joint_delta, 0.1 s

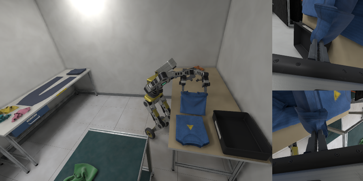R joints 139 -4 -108 89 -63 101 -135, 386 -6 1059, 32 -47 -82, 46 -69 57, 5. L joints 101 45 -83 85 -70 58 -107, 579 121 1058, 43 -63 -65, -36 54 -76, 4. Torso joints 312. Base. Camera 1024 -1122 1913, -68 50 -54, 65 75 -13

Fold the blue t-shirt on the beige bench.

R490475510495510492527495 L489536500532500501494496 B500500500
